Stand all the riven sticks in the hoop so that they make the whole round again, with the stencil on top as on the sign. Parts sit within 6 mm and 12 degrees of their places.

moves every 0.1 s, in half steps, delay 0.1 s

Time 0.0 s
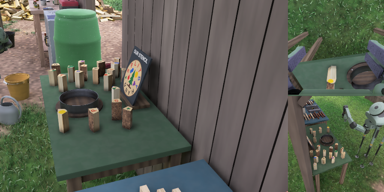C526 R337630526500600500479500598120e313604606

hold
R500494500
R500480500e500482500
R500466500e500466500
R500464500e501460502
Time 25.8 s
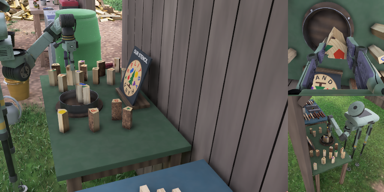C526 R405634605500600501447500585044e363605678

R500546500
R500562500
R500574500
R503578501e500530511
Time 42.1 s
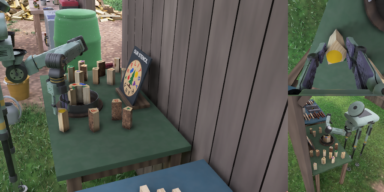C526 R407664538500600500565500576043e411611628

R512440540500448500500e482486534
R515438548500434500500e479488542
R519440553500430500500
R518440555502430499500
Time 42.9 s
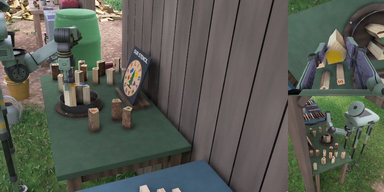C526 R414638559500600499475501597042e397599647

R522464573502428499500e465496544
R525476576500428500500e466508548
R526492580500428500500e454500550
R524500579502430499500e447490547
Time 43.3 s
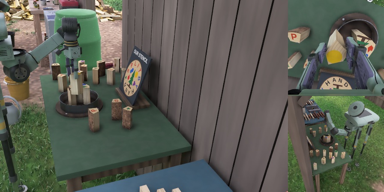C526 R418631573500600500433500575042e390599654

R520506567502440499500e452490538
R518508557500452500500
R512508538500472500500
R506506517
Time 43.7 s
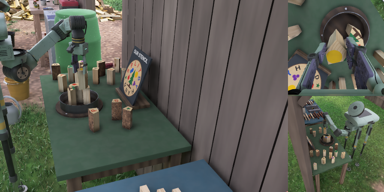C526 R423632588500600500407500537042e380597664

R502502506
R501500502
hold
hold
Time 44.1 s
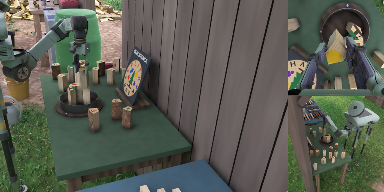C526 R424633591500600500406500533042e379598665

R502510499
R502522499
R500534500
R500544500
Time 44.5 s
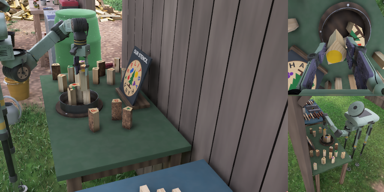C526 R424636591500600500406500534042e379599665

R500560500
R501576502
R499580503
R499574504
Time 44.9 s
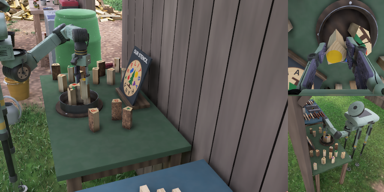C526 R424650591500600500406500534042e380604668

R499560503
R498542501
R500524500
R500510500500500500510
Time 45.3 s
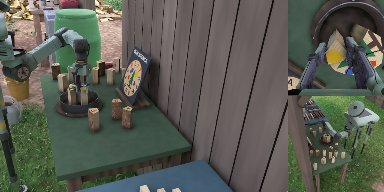C526 R424662591500600500406500534042e381610671

R500504500500500500509
hold
hold
hold
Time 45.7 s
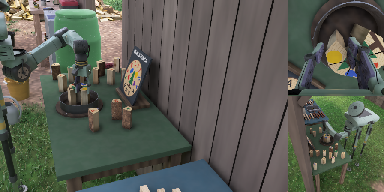C526 R424663591500600500406500534052e381611671

hold
R500488500
R501474502
R499460509500494500500
R495454521500486500504
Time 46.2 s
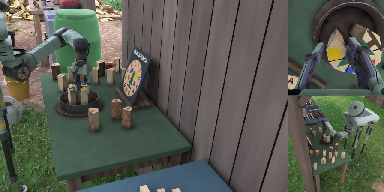C526 R424659592500600500406500533052e381610670

R487466553500464500500
R480480586500442500500
R475492602500432500500
R476498604501430502500e396484537
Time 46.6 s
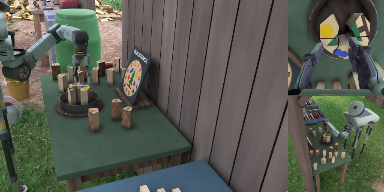C526 R421653606500600500400501502056e370606676

R477500604501428502500e401492531
R476500606501426502500e417522534
R474500607502426499500e420528531
R476500604502430499500e417510517
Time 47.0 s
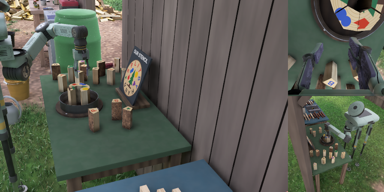C526 R415653628500600499414500450056e349607684

R476500604503428501500
R476500604501428502500
R476500606500430500500
R476500606500430500500
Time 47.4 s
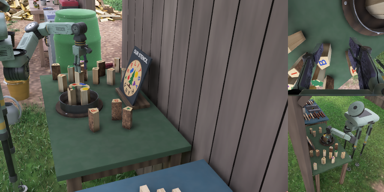C526 R410653651500600500452500412056e330608686

R476500604503428501500
R477500602503430501500
R477500604502430499500
R476500606502428499500
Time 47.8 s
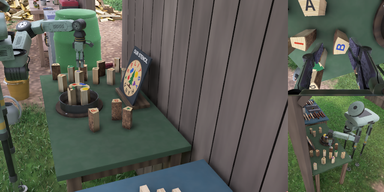C526 R405653674500600500504500400056e318606685

R474500607500428500500e477516502
R476502604500430500500e486522507
R476508604503428501500e490510501
R477510602503430501500e497498499
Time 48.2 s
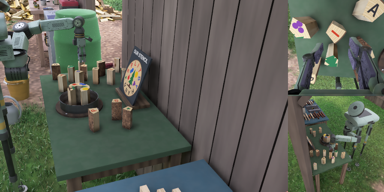C526 R399653697500600499555499416056e312608684

R481516590502438499500
R486522573502450499500
R490520548503470501500
R497512520501490502500
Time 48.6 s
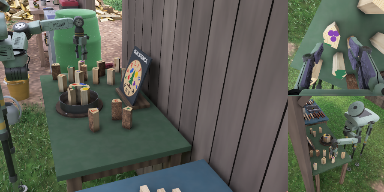C526 R395657715500600499585500447056e311609684

R502504506
hold
hold
R499500498
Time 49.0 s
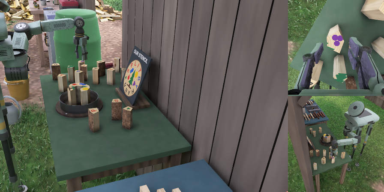C526 R395658717499600499586500449056e312609685

R499502498
R500512500501500497500
R501524502
R501534502500502500500
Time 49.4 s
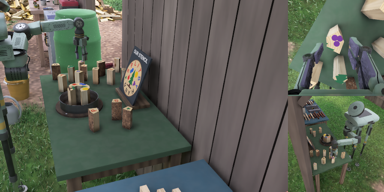C526 R395660717500600500586500449056e311610685

R500536500500502500500
R499524498
R498510501500500500479
R500504500
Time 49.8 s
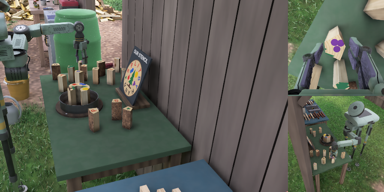C526 R395666717500600500585500448056e310613686

hold
R500502500
hold
hold
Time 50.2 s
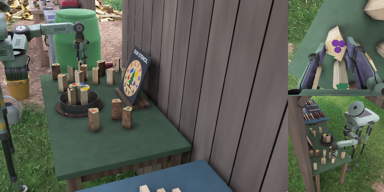C526 R395666717500600500585500448041e310613686

hold
hold
R500488500
R500472500
R500444500502506499500
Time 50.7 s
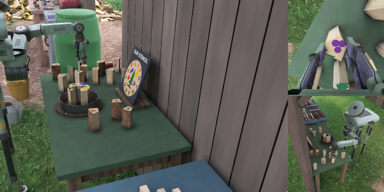C526 R395665717500600500585500448040e310613686

R500422500500514500500
R499402498500520500500
R502398493500522500500e523486498
R507414466500522500500e517494500
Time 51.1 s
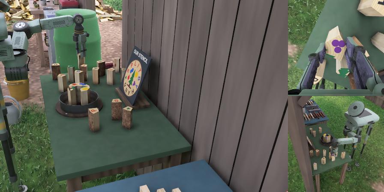C526 R395650717500600500580500440040e312606684

R511436435500522500500e508490497
R514456408501522502500e503490497
R516470395500524500500
R516484390498526501500
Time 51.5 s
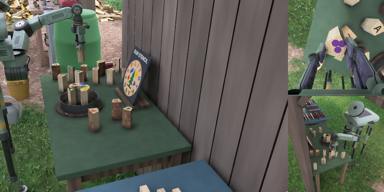C526 R397634704500600501569500428040e314604683

R517488386498524501500e511500502
R517492386498524501500e521504505
R519494385498526501500
R517496386498524501500
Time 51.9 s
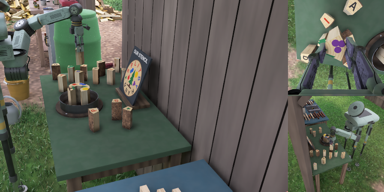C526 R400631680500600501555501416040e316604683

R519498385498524501500
R519500385498524501500
R517500388497524499500
R518500383497526499500
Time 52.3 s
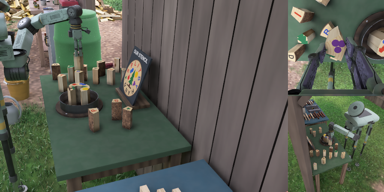C526 R404631656500600501539501408040e323600682

R517500388498524501500e561484493
R517500388498524501500e582502498
R517500386498524501500e588500492
R517502386498524501500e596500485
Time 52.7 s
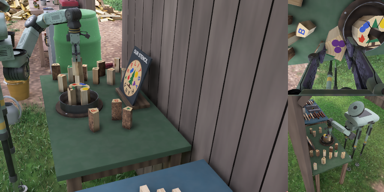C526 R408631631500600501521501402040e337597680

R517500388499524498500e600500477
R517500388497526499500e608508470
R517502388498524501500e609508461
R515506399498522501500e591496453
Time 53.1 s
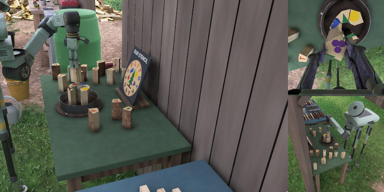C526 R411631607500600500502500400040e359597675

R512508415499518498500e576500456
R510508444499510498500e558514471
R506506470e538518487
R503504490
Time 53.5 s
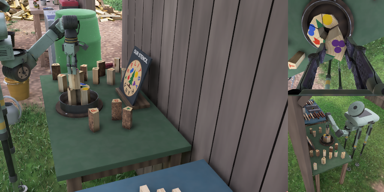C526 R414632588500600501489501401040e377597666

R499500498
hold
hold
R501510502498502501500
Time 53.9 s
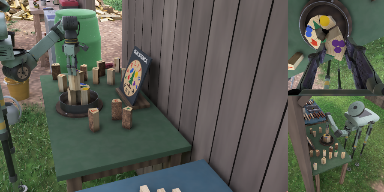C526 R414633587500600500489500401040e379599666

R500520500496502501500
R500534500
R500544500498500501500
R501562502
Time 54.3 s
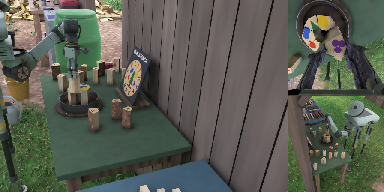C526 R414640587500600498488498401040e379602668

R501574504
R501580508
R501574510
R500560506
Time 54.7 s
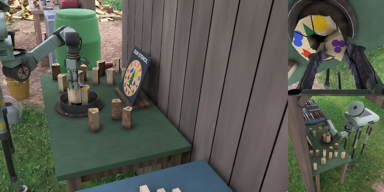C526 R414655588499600498488498401040e379608671

R501542502e505524507
R500522500
R500510500500500500510
R500504500500500500509
